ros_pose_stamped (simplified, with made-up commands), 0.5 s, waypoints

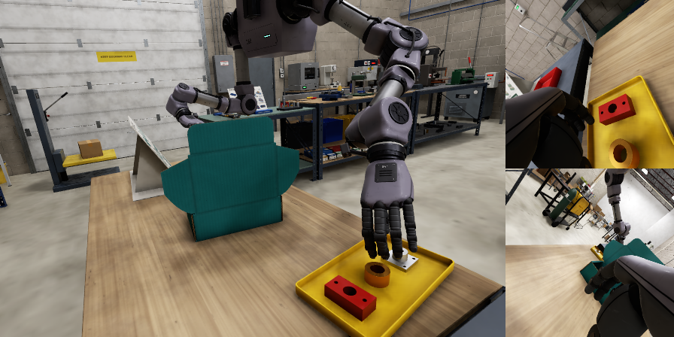R 328 -94 144, 8 30 -95, -25 93 27, 65, tips 15 7 125, 24 87 126, 5 87 126, -14 87 121, -37 88 109. L 328 693 95, -8 16 -98, -91 -43 0, 68, tips 15 -5 124, 24 -88 126, 5 -89 125, -14 -88 122, -37 -88 109. Base. Camera 749 940 378, -51 -80 -30, -83 55 -7
right_pose: {position: {x: 0.3282, y: -0.0937, z: 0.1443}, orientation: {x: -0.117, y: 0.981, z: 0.145, w: 0.058}}
right_gripper: {position: 0.0647}
right_thumb: {thumb_x: 0.0154, thumb_y: 0.0071, thumb_z: 0.1246}
right_index: {index_x: 0.0241, index_y: 0.0866, index_z: 0.1257}
right_middle: {middle_x: 0.0050, middle_y: 0.0870, middle_z: 0.1257}
right_ring: {ring_x: -0.0144, ring_y: 0.0871, ring_z: 0.1213}
right_little: {little_x: -0.0366, little_y: 0.0878, little_z: 0.1095}
left_pose: {position: {x: 0.3285, y: 0.6926, z: 0.0948}, orientation: {x: -0.841, y: 0.534, z: 0.076, w: 0.047}}
left_gripper: {position: 0.0680}
left_thumb: {thumb_x: 0.0149, thumb_y: -0.0053, thumb_z: 0.1244}
left_index: {index_x: 0.0242, index_y: -0.0879, index_z: 0.1255}
left_middle: {middle_x: 0.0050, middle_y: -0.0886, middle_z: 0.1254}
left_ring: {ring_x: -0.0144, ring_y: -0.0880, ring_z: 0.1220}
left_little: {little_x: -0.0367, little_y: -0.0881, little_z: 0.1094}
base: {forward: 0.0000, left: 0.0000, turn_left: 0.000}

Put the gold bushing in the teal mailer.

right_pose: {position: {x: 0.3282, y: -0.0936, z: 0.1440}, orientation: {x: -0.117, y: 0.981, z: 0.145, w: 0.058}}
right_thumb: {thumb_x: 0.0155, thumb_y: 0.0072, thumb_z: 0.1246}
right_index: {index_x: 0.0244, index_y: 0.0862, index_z: 0.1260}
right_middle: {middle_x: 0.0050, middle_y: 0.0871, middle_z: 0.1257}
right_ring: {ring_x: -0.0140, ring_y: 0.0874, ring_z: 0.1213}
right_little: {little_x: -0.0373, little_y: 0.0893, little_z: 0.1089}
left_pose: {position: {x: 0.3313, y: 0.6863, z: 0.0289}, orientation: {x: -0.839, y: 0.538, z: 0.072, w: 0.046}}
left_gripper: {position: 0.0682}
left_thumb: {thumb_x: 0.0150, thumb_y: -0.0062, thumb_z: 0.1244}
left_index: {index_x: 0.0243, index_y: -0.0881, index_z: 0.1255}
left_middle: {middle_x: 0.0050, middle_y: -0.0884, middle_z: 0.1253}
left_ring: {ring_x: -0.0146, ring_y: -0.0881, ring_z: 0.1220}
left_little: {little_x: -0.0366, little_y: -0.0882, little_z: 0.1095}
base: {forward: -0.0001, left: 0.0000, turn_left: 0.000}
